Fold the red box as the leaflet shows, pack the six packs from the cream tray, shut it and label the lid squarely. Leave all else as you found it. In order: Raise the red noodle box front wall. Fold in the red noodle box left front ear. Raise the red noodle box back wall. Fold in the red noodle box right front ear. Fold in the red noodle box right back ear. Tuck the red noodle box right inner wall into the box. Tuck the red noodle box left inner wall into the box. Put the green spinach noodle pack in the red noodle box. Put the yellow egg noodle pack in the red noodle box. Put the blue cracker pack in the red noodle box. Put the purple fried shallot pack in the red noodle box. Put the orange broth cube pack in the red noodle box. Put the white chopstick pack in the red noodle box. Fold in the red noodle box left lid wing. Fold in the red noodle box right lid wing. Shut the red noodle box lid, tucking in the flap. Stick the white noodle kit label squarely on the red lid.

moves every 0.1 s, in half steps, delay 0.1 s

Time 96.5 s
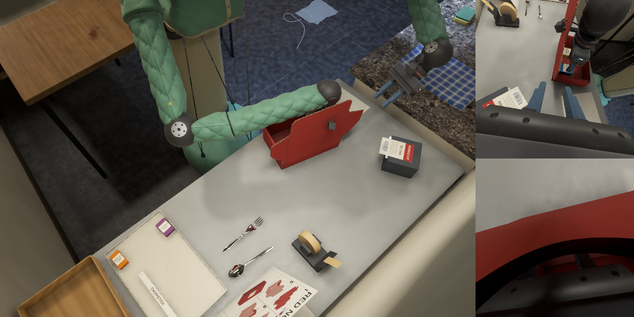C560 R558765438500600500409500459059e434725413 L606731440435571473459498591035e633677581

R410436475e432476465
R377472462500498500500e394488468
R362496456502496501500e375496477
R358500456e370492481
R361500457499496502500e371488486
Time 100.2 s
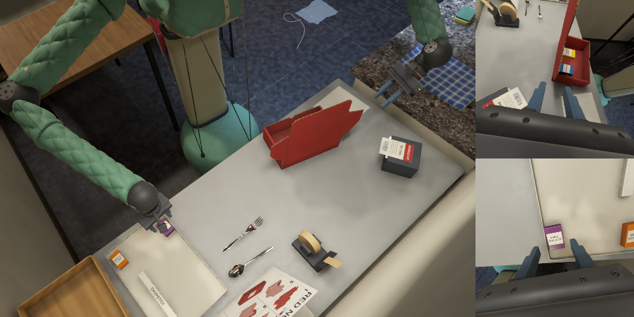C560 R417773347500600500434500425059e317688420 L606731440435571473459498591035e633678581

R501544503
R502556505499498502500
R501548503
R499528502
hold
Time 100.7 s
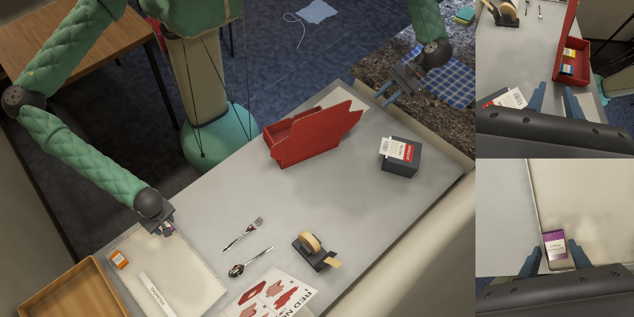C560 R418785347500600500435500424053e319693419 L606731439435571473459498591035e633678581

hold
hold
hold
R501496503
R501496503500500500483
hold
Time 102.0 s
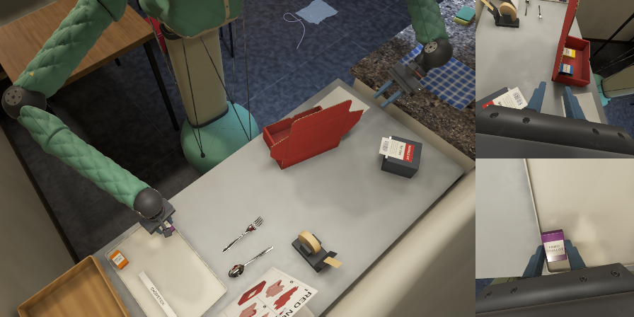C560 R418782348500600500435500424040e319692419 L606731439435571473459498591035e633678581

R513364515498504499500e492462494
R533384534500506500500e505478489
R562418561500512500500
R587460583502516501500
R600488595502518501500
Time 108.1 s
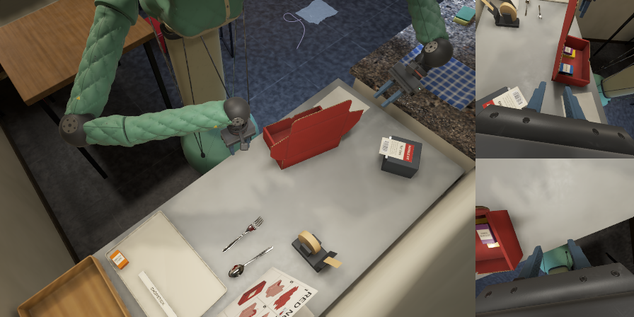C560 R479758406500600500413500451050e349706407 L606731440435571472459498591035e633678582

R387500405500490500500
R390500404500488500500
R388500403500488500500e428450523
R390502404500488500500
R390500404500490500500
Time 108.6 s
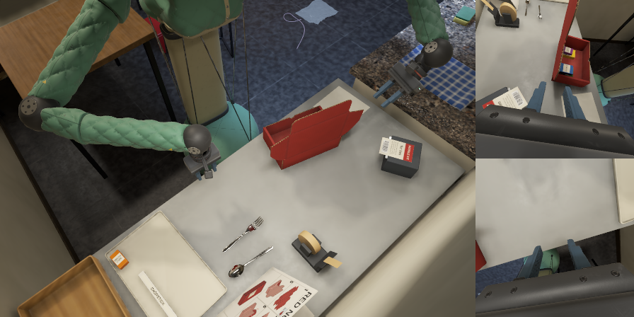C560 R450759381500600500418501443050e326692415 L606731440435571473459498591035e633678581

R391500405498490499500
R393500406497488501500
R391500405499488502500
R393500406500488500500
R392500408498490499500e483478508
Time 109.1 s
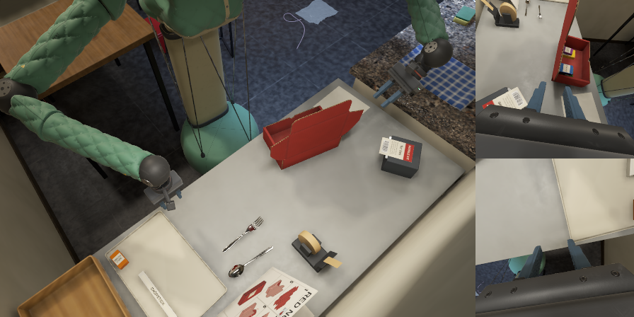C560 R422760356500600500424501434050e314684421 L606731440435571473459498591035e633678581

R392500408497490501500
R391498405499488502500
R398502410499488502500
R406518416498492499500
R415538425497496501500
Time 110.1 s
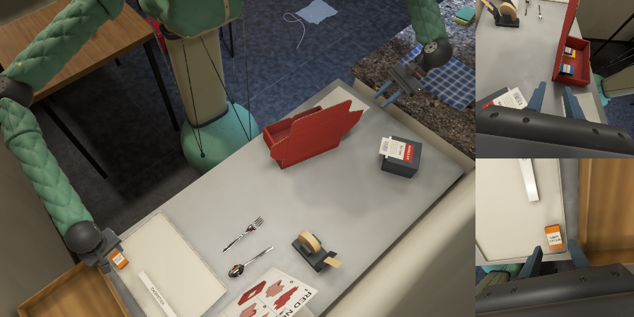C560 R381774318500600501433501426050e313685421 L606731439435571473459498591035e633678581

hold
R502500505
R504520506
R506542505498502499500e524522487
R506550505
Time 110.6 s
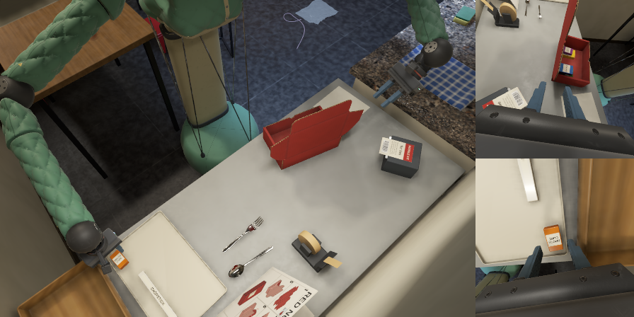C560 R381777319500600500433500426050e314686421 L606731440435571473459498591035e633678581

R505544504
R502524505
hold
hold
hold
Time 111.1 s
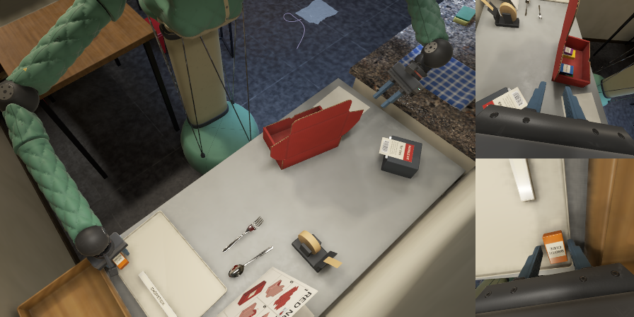C560 R382785319500600500432500426050e316688421 L606731439435571473459498591035e633678581

hold
hold
R503496503
R503494503
hold
hold
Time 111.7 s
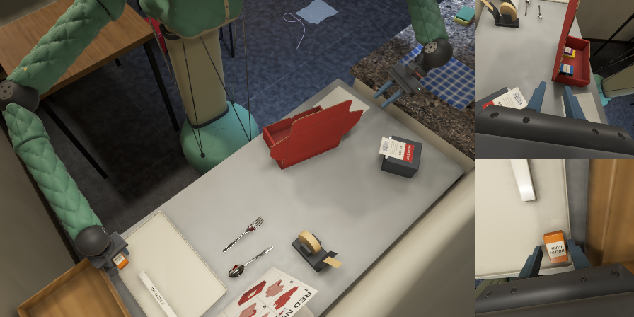C560 R382785319500600500432500426050e316688421 L606731439435571473459498591035e633678581

hold
R501496503500500500481
hold
hold
hold
hold
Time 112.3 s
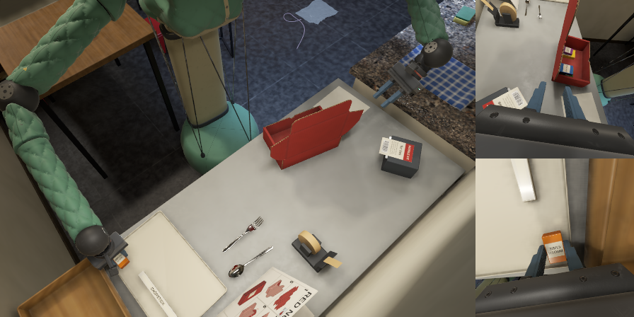C560 R382785319500600500432500426034e316688421 L606731439435571473459498591035e633678581

hold
R498442504
R502390505
R515364516
R536382536500504500500
R564422562500508500500
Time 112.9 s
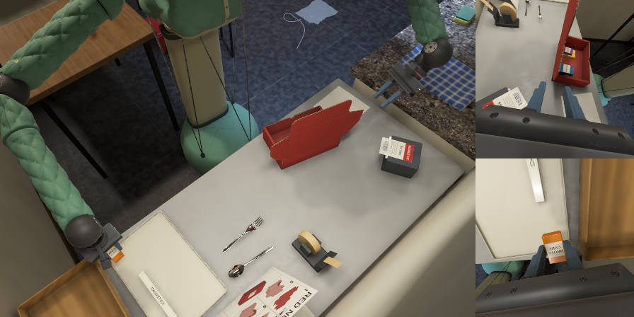C560 R385762322500600499432499427034e310680423 L606731440435571473459498591035e633678582

R590460582502510501500e511498490
R607488594502510501500
R609494595500512500500
R608500601501512498500
R602498599501512498500
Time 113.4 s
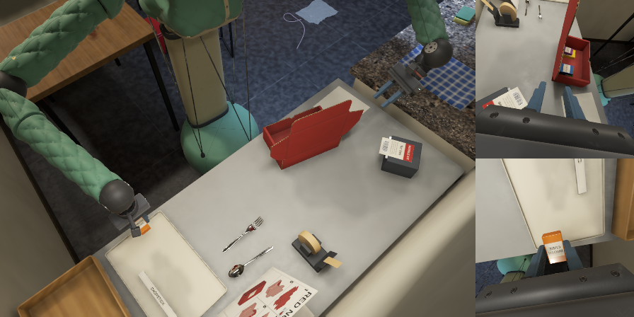C560 R410758345500600499425499434034e311680422 L606731439435571473459498591035e633678581

R606498600503512499500
R609496599502512501500e549536469
R607496599500512500500
R607496599500512500500
R603498597502512501500
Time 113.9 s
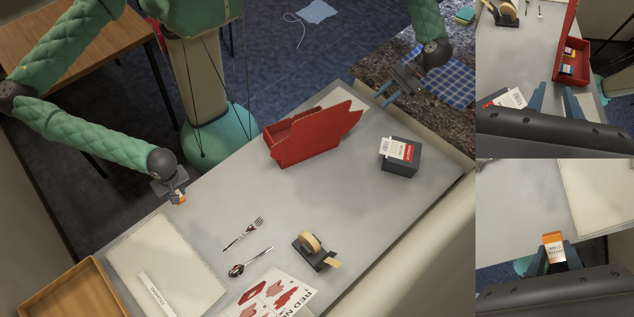C560 R440758372499600500417499444034e320688417 L606731439435571473459498591035e633678581

R607498599500512500500
R605498598501512498500e581550466
R601498596501510498500
R603498597500510500500
R603498597500512500500
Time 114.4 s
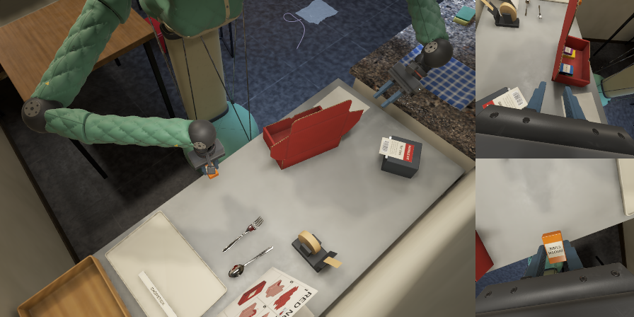C560 R465758395500600499413499452034e339701410 L606731440435571473459498591035e633678581

R605498593502512501500
R613498590501510498500e623554474
R615498576501506498500
R622496566501504498500
R627498553
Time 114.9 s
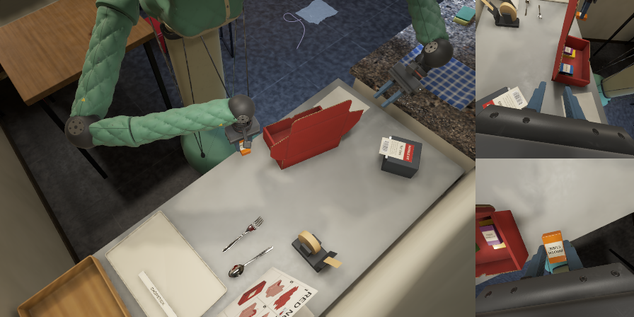C560 R495758416500600500409500459034e369714404 L606731440435571473459498591035e633678581

R632498544500502500500
R632496538e653524496
R632496538e650516502
R636496539e652512509
R628502538e640512519
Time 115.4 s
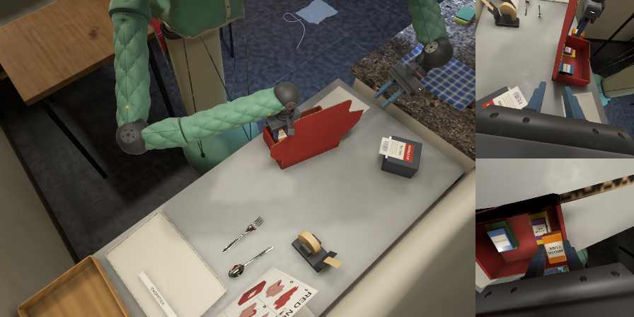C560 R530758426499600501409499460034e407720404 L606731440435571473459498591035e633678581

R606520532e616514524
R575536523
R535528509
R510510502
hold
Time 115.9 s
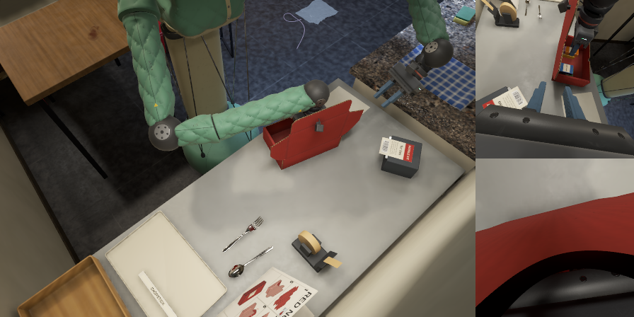C560 R548764431499600500409500460034e424723408 L606731440435571473459498591035e633677581

hold
hold
hold
R497498501
R496498500
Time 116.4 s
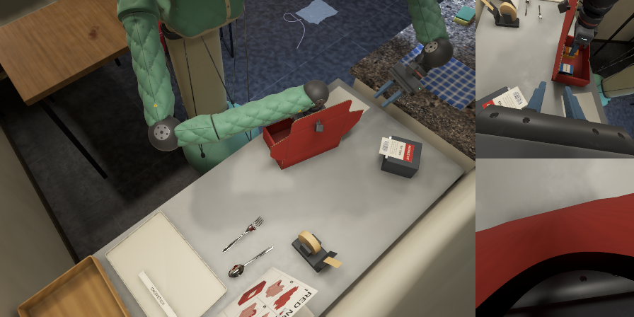C560 R547764432499600500409500459034e424723408 L606731440435571472459498591035e633678582

hold
hold
hold
hold
R497532501
R497566501
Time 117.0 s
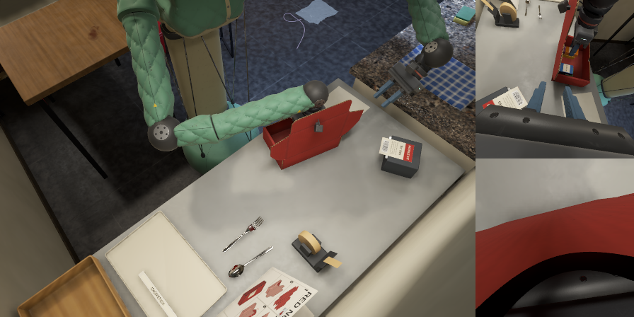C560 R547764431500600500409500459034e423724409 L606731440435571473459498591035e633677581

R495586502
R496578500
R496562500
R497540501e509510509
R497516501
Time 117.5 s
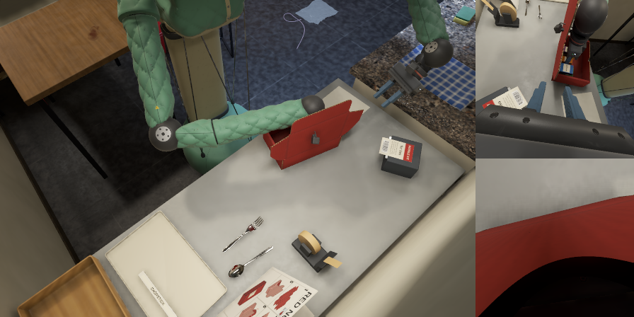C560 R547785431499600501409500459034e422731413 L606731440435571473459498591035e633678581

hold
hold
R497502501500500500510
R497502503
hold
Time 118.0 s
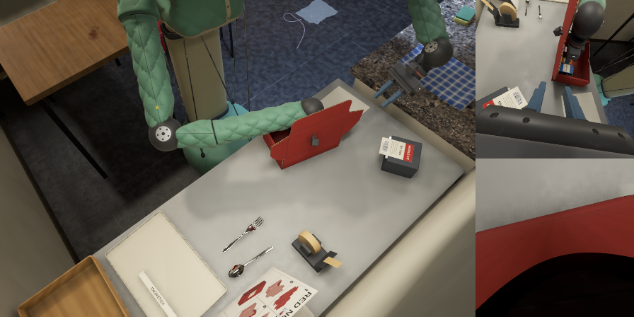C560 R547786432499600501409500459044e422731413 L606731440435571473459498591035e633678581

R497486503
R497448503
R497410503
R495386502
R484392502e510460478
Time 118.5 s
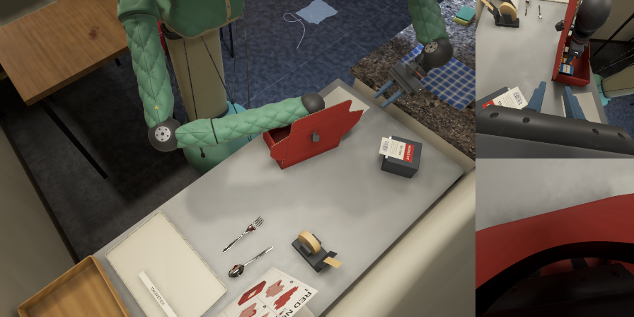C560 R547774432500600500409500459044e422726410 L606731440435571473459498591035e633677582

R450412489500498500500e473464472
R408442476e429472472
R378472465502498501500
R366488462500496500500
R361500462
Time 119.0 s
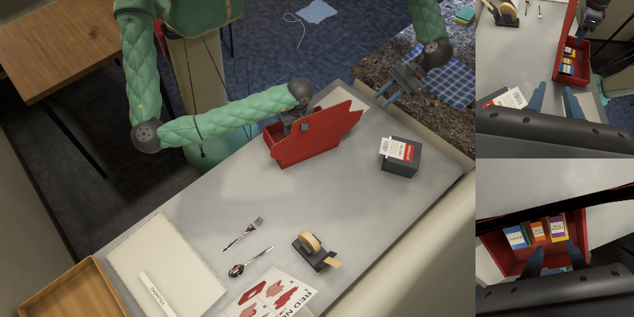C560 R528758427500600500409500458044e400720404 L606731440435571473459498591035e633677581

R366500462
R366500457501498503500e370472501
R367500453501496503500e370466505
R375500437500494500500e378460508
R389500419500494500500e395458510
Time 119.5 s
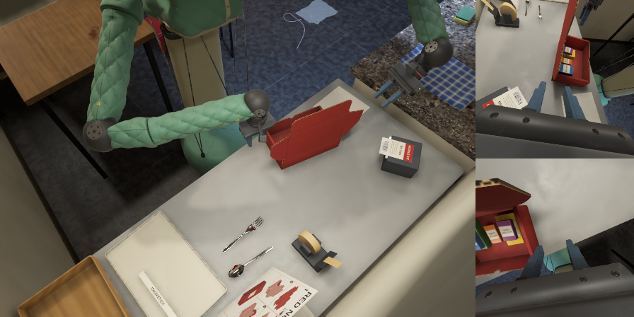C560 R494758415499600500411500455044e365712404 L606731440435571472459498591035e633678582

R405500400500492500500
R419500387500492500500
R428502382500492500500
R430500378499492502500
R433500382500492500500
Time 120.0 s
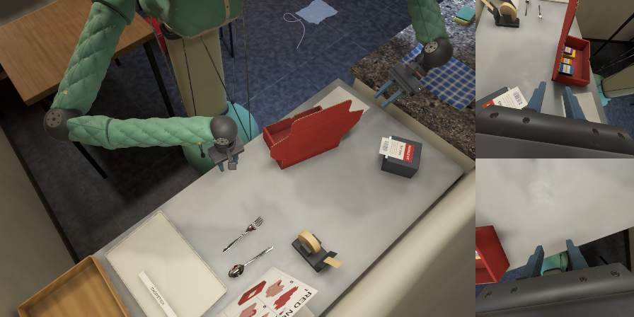C560 R471759387500600500414500449044e345702407 L606731440435571473459498591035e633678581

R433498382500492500500e480474500
R430498378498490499500e486474498
R432498377498490499500e495482496
R433500380498492499500e502490495
R434500383499492502500e510492492
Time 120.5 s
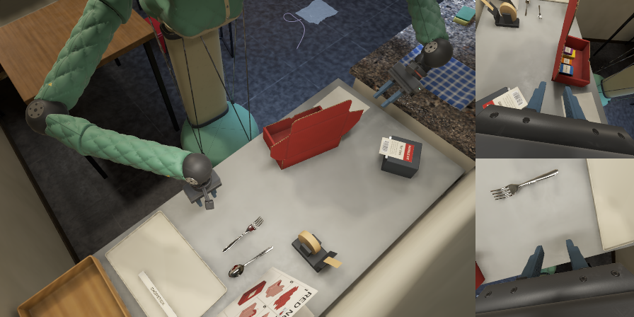C560 R454759356500600501419500442044e338695408 L606731440435571473459498591035e633678581

R433500382499492502500
R432500379498492499500
R433500380498490499500
R433498380497490501500
R435498381497492501500
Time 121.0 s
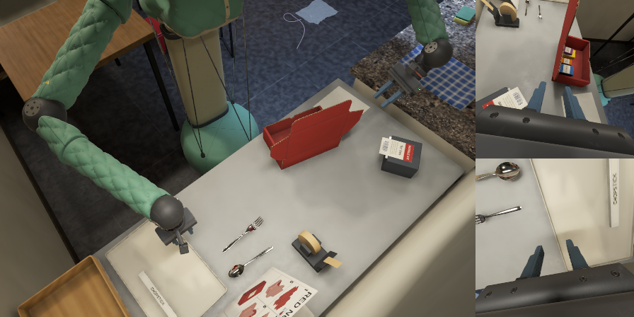C560 R437760324500600501424501435044e341693406 L606731440435571473459498591035e633678582

R434504383497492501500e561500472
R442522395e570504470
R451538410497496501500
R460556427
R467560441
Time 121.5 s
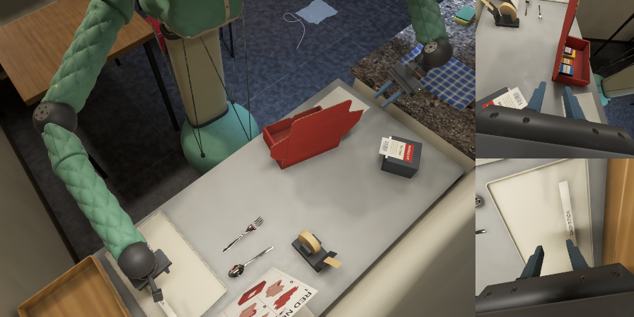C560 R422766296500600501427501432044e353694401 L606731439435571473459498591035e633678582

R484540468
R495514491
hold
hold
R502496505500500500500
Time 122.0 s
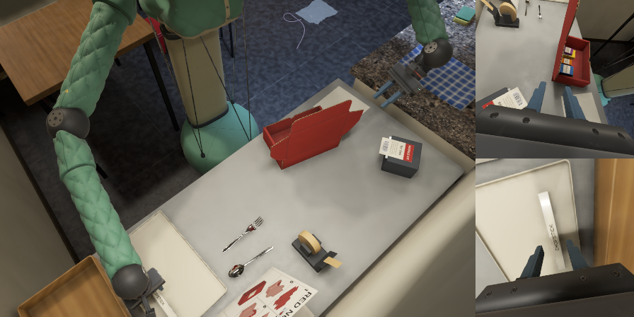C560 R418774290500600500427500432044e357696400 L606731439435571473459498591035e633677582

R503502503500500500491
R504524502
R504548502
R503558503
R500550504
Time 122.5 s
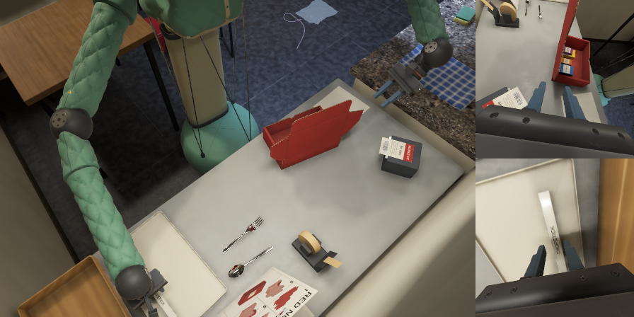C560 R419781290500600500427500431035e361700401 L606731439435571473459498591035e633678582

R500528504
R498506504
hold
hold
hold
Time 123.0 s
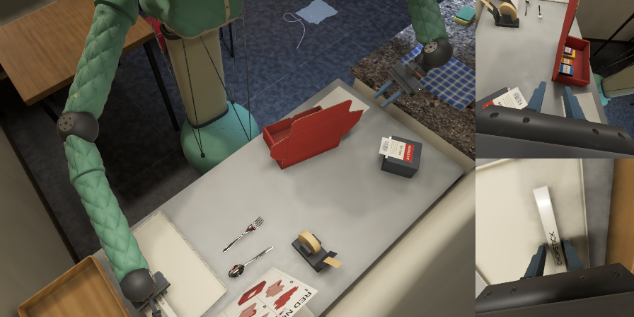C560 R419787290500600500427500431035e362702401 L606731440435571473459498591035e633677582

hold
R501496503
R503494503
hold
hold
R498496504
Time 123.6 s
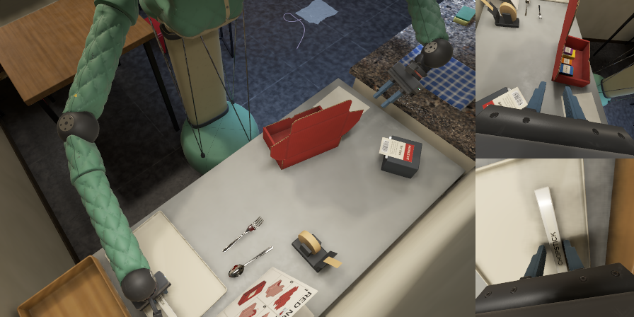C560 R420786290500600500427500431035e362702401 L606731440435571473459498591035e633678582

hold
R498496504501500498483
hold
hold
R501496503
hold
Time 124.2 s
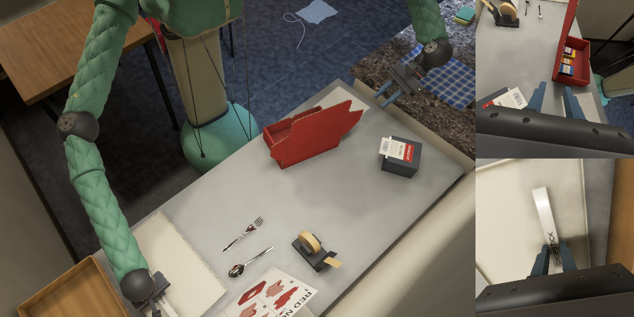C560 R419786290500600501427501431021e362702401 L606731440435571473459498591035e633678582

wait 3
R498442504e509478489
R498390505e491458487
R502358516498496499500e473450492
R515374540500490500500e473462497
R535414573500480500500e470480504
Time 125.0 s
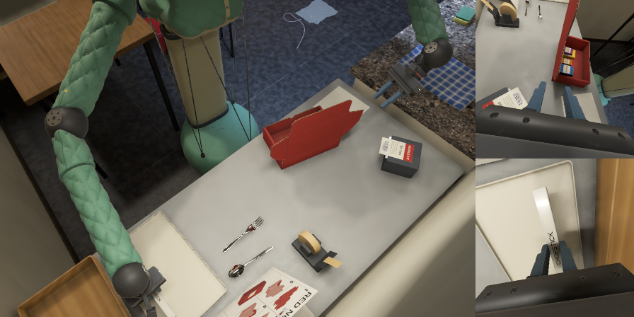C560 R420766292500600500429500430021e352692401 L606731439435571473459498591035e633677582

R556456604500470500500e466494511
R568482623500464500500
R571492631502464501500
R571496631503464499500
R572498633503464499500
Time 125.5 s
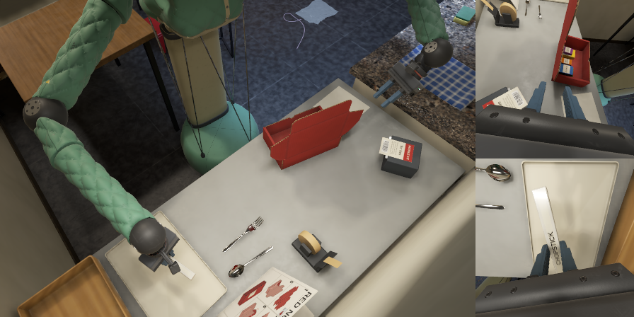C560 R434757319500600499450499414021e340691406 L606731440435571473459498591035e633678582

R570498632501462498500e501510503
R570498632500462500500e507508499
R571498631500464500500
R572498631503464499500
R572498631503462499500
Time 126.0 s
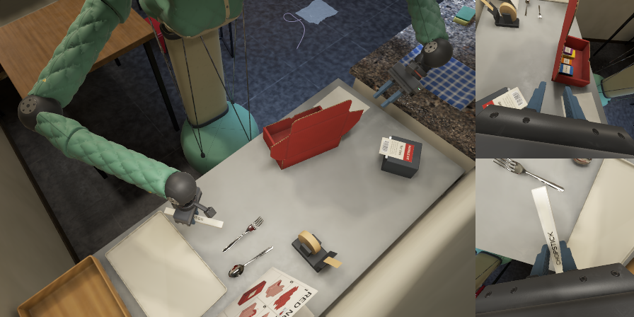C560 R452758352500600499480499402021e338692408 L606731440435571473459498591035e633678581

R571498631503462499500
R570498628500464500500e541520486
R568496627500466500500
R568496627500464500500
R568498627503464499500
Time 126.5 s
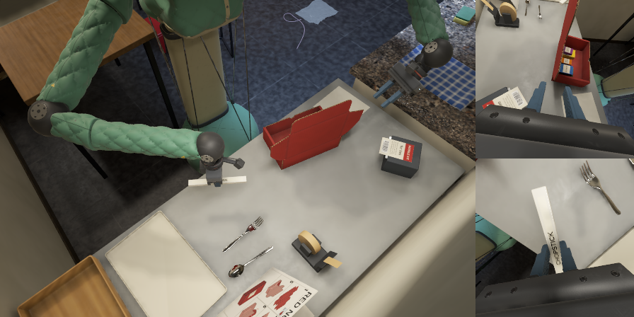C560 R471757388500600499515499401021e345697405 L606731440435571473459498591035e633678581

R572498627503466499500
R577496622500468500500
R588496612500476500500e606536480
R599496602500484500500e621536480
R611498590500490500500
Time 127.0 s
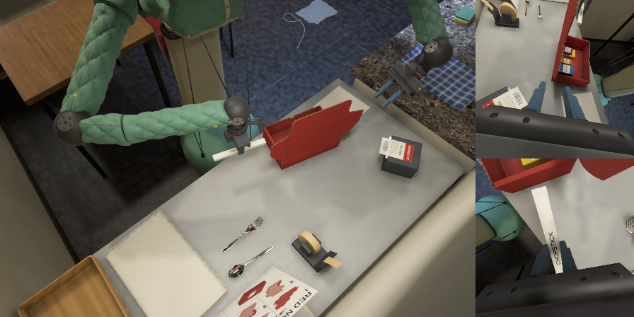C560 R490757415501600499538499407021e368706401 L606731440435571473459498591035e633677581

R615498580
R618496575
R618496575501500498500
R618496573
R615500571e641520518
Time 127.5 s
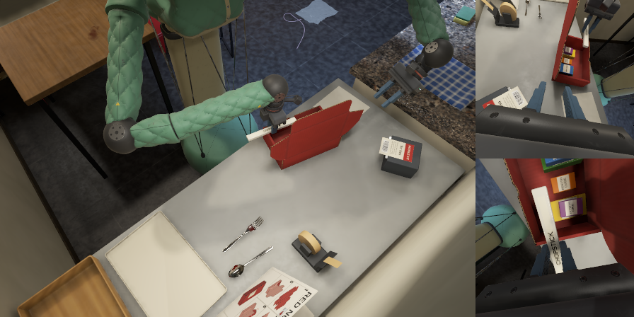C560 R521757436500600500541500409021e404715402 L606731440435571473459498591035e633677581

R592518559
R568536544
R532528521
R507510508
hold
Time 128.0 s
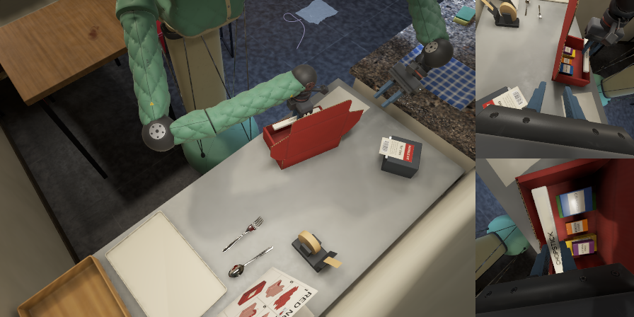C560 R540763447500600500541500409021e421719406 L606731440435571473459498591035e633677581

hold
hold
hold
R498498499
hold
